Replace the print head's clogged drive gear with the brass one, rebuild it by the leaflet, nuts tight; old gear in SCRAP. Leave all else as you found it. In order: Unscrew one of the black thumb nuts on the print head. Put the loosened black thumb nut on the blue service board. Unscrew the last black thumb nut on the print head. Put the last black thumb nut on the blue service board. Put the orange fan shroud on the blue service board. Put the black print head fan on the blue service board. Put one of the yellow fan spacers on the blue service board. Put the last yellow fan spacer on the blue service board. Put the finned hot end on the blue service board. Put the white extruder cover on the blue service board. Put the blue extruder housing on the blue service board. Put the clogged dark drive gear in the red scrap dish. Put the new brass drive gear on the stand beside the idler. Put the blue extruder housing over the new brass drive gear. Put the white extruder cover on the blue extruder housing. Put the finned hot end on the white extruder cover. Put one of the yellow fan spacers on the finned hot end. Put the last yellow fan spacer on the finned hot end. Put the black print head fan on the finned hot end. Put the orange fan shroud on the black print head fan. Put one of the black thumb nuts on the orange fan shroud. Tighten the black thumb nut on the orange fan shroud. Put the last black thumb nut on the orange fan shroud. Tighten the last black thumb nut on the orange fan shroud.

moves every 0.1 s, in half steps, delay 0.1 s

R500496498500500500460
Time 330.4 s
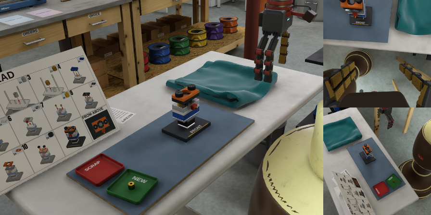C529 R571605486500600500556500583132e575458416

R494492500500510500460
R482486505500524500460
R461484512500552500500
R441488520500582500500
R430494524500600500460
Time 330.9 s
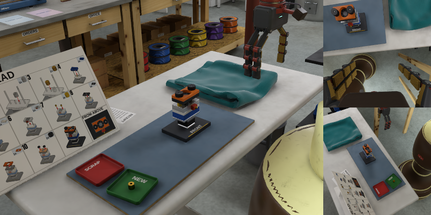C529 R564603489501600500582499557122e571458417

R430498524500608502460
R434500522500612502460
R439500520500614502460
R441502518500614500460
R441502520502616500460
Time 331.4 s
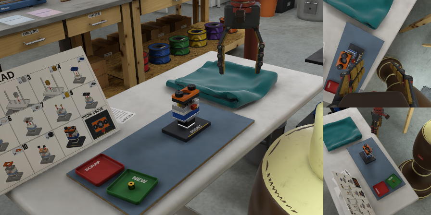C529 R547604496501600500592499461076e564462422

R441506520502616500460
R441506520500616502468
R441508518500616502500
R439510520502618500500
R437512520502616500500
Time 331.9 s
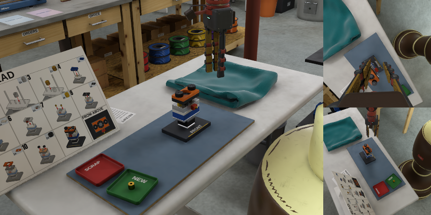C529 R531606502501600500511499401035e556467428

R436516522502610500500
R441520520502598500500
R449524517500582502500
R463522510500560502500
R482518505502540500500
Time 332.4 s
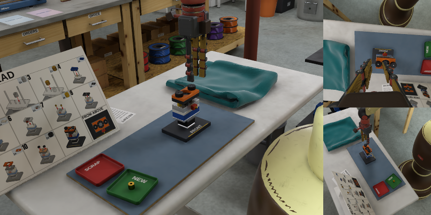C529 R517613507500600499436499423035e548474435

R492512499502522500500
hold
hold
hold
hold
hold
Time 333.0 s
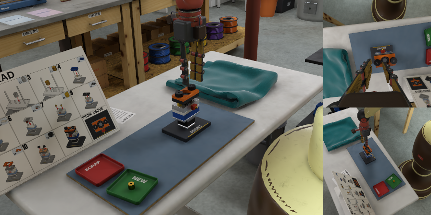C529 R515615507500600500429500430035e547475435

hold
hold
R502494496
R502492496
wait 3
R500496496
R500494494
hold
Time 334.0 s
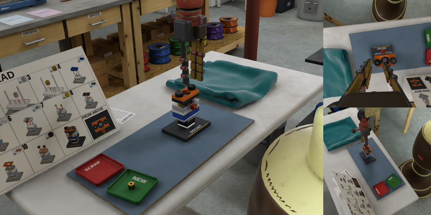C529 R516614507500600500429500430035e547475435

R500496496
hold
hold
hold
R500504496502500502500
R500512496
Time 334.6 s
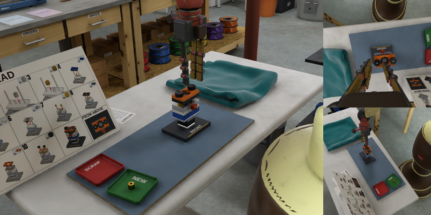C529 R515614507500600500429500430035e547475435

R500518496
R500518498
R500514498
R500508498
hold
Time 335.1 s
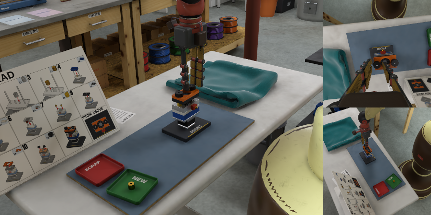C529 R515619507499600500429500430035e546477437

hold
hold
R502496498500500500480
hold
hold
hold
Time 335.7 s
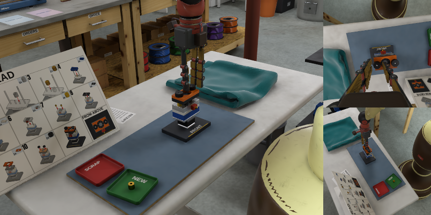C529 R516619507499600500429500430035e546477437

hold
hold
hold
hold
hold
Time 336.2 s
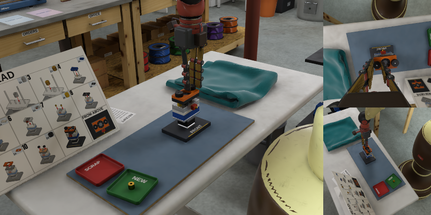C529 R515619507499600500429500430023e546477437

hold
R500498498502486500490
R500498498502460500500
R500498498502428500500
R500498498502400498500
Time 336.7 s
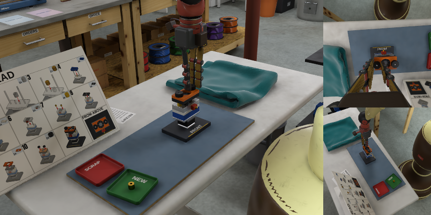C529 R516619507499600500443500418023e546477437

R500498498502382500500
R500498498502378500500
R500498498502378500500
R500498498502378500500
R500498498502378500500
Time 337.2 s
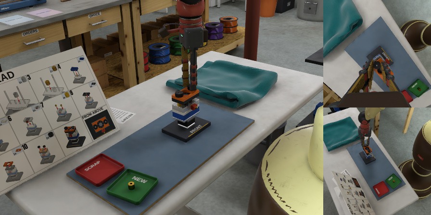C529 R516619507500600500543500410023e546478437

R500498498502378500500
R500498498502378502500
R500498498502378502500
R500498498502378502500
R500498498502378502500
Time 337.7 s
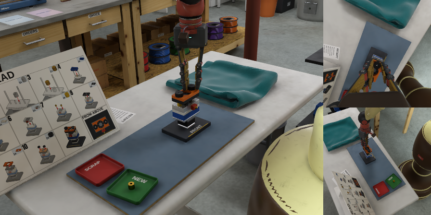C529 R516619507500600500600500498023e546478437

R500496498502378502500
R500496498502378502500
R500496498500378500500
R500496498500378500500
R500496498502376500500
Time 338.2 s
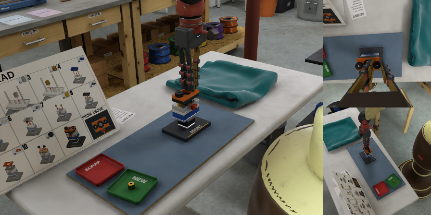C529 R516619507500600500547500588023e546478437

R500496498502376500500
R500496498502378500500
R500496498502378500500
R500496498502378500500
R500496498502378500500
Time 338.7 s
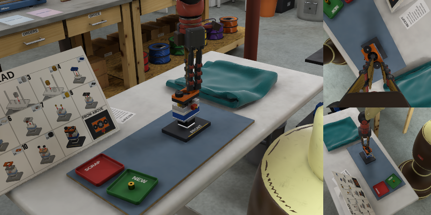C529 R515619507500600500443500582023e546478437

R500496498502378502500
R500496498502378502500
R500496498502404502500
R500496498502450502500
hold
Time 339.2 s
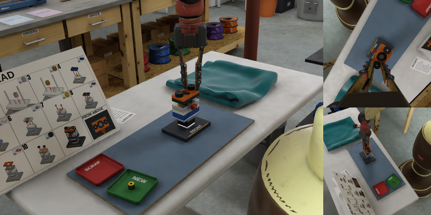C529 R515619507500600500400500499023e546478436

hold
hold
R500496498502500500510
hold
hold
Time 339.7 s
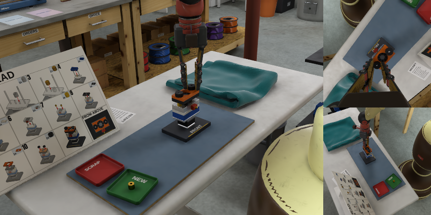C529 R515619507500600501400500497024e546478436

hold
hold
hold
R502498496500516500500
R502498496500542500500
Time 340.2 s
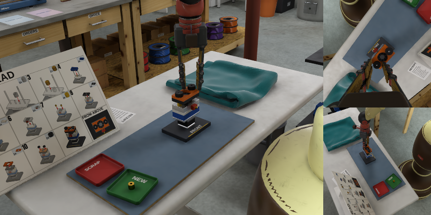C529 R515619507500600501400500501033e546478436

R500498498500572502500
R500496498500598502500
R500496498498616500500
R502496498498622500500
R500498498500622500500
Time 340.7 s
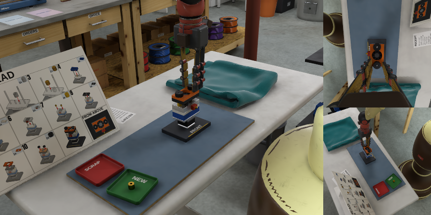C529 R515619507499600500437499577033e546478437

R502496498500622500500
R500496496500622500500
R500496498500622500500
R500498496498622500500
R502496496498622500500
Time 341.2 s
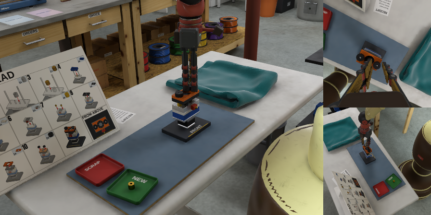C529 R515620507499600501540500592033e546478436

R502496498500622500500
R502496498500622500500
R500496496500624500500
R500496496500624500500
R500496496500622500500
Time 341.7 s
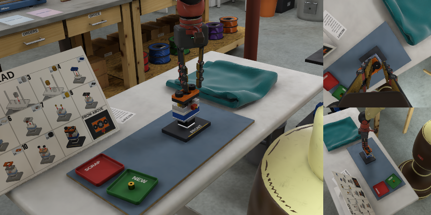C529 R516619507500600501600500505033e546478436

R500498496498622500500
R500496498500622502500
R500496498500622500500
R502496496500622500500
R500496496500622500500
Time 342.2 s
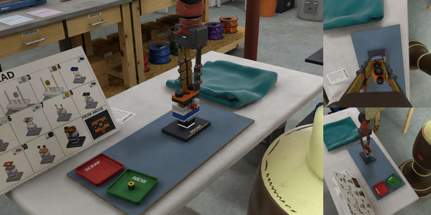C529 R516620507500600500549501413033e546478436

R500496496500622500500
R500496498500622500500
R500498498500624500500
R500496498500624500500
R500496496500596500500
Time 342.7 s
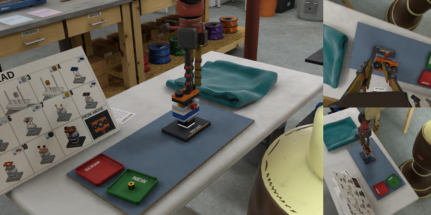C529 R516620507500600500444500417033e546478436

R500496496500548500500
hold
R500496498
hold
R500496498502500500486
hold
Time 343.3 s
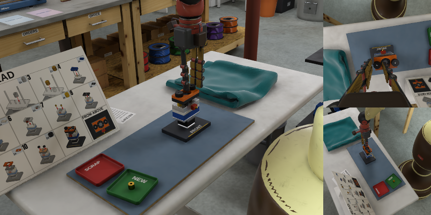C529 R515620507500600501428500431033e546478436

hold
hold
hold
hold
hold
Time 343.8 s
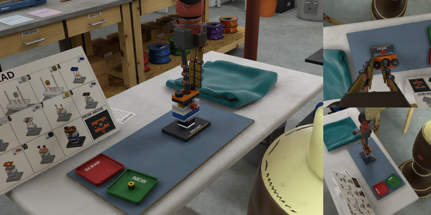C529 R515620507500600501428500431024e546478436

hold
R502496498500500500494
hold
R500496498500486500500
R500496498500460500500
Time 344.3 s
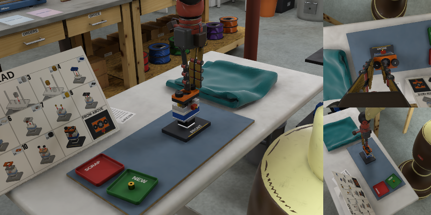C529 R515620507500600501430500429023e546478436

R500496498500428500500
R502496498500400500500
R502496498502384500500
R502496498502378500500
R502496498500378500500
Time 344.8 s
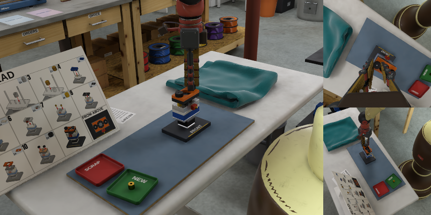C529 R515619507500600501510501401023e546478436

R502496498502378500500
R502496498502376500500
R502496498502376500500
R502496500502378500500
R502496500502378500500
